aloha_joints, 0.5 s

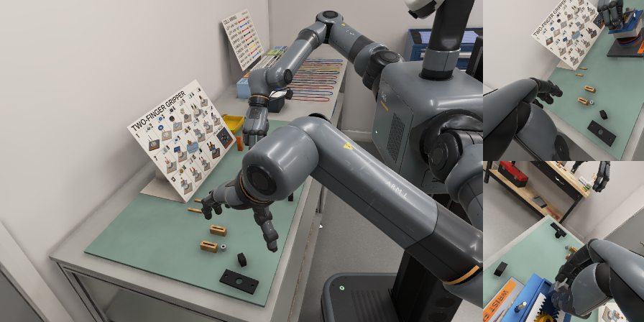R joints 97 87 -92 132 117 -37 -22, 468 -96 153, 1 7 -100, 26 96 7, 13, tips 17 33 123, 25 62 124, 6 61 125, -13 42 57. L joints 8 84 18 122 105 -79 -9, 482 318 252, 0 0 -100, -70 72 0, 96, tips 17 22 117, 30 -115 118, 6 -116 119, -19 -116 116. Torso joints 625. Base. Camera 425 713 660, 11 -83 -55, -99 -7 -9
[0.141, 1.469, 0.320, 2.124, 1.837, -1.371, -0.164, 1.00, 0.017, 0.022, 0.117, 0.030, -0.115, 0.118, 0.006, -0.116, 0.119, -0.019, -0.116, 0.116, 1.685, 1.514, -1.613, 2.303, 2.045, -0.640, -0.381, 0.13, 0.017, 0.033, 0.123, 0.025, 0.062, 0.124, 0.006, 0.061, 0.125, -0.013, 0.042, 0.057, 0.625, 0.000, 0.000, 0.000]

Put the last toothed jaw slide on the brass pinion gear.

[0.141, 1.469, 0.319, 2.124, 1.837, -1.370, -0.163, 1.00, 0.017, 0.022, 0.117, 0.030, -0.115, 0.118, 0.006, -0.117, 0.119, -0.019, -0.116, 0.116, 1.671, 1.509, -1.622, 2.305, 2.026, -0.625, -0.380, 0.00, 0.019, 0.050, 0.117, 0.024, 0.053, 0.121, 0.006, 0.052, 0.121, -0.013, 0.041, 0.057, 0.625, 0.000, 0.000, 0.000]
